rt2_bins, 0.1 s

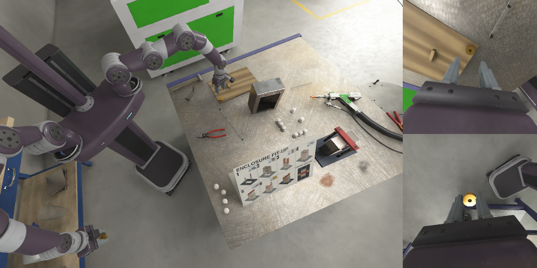R 336 -416 218, 0 0 -100, -92 40 0, 29. L 320 602 120, -1 -2 -100, -23 -97 2, 44. Base. Camera 738 -44 1014, -34 30 -89, 82 55 -13

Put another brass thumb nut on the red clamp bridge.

0 128 128 128 128 128 128 255 128 128 122 128 128 128 135 128 128 128
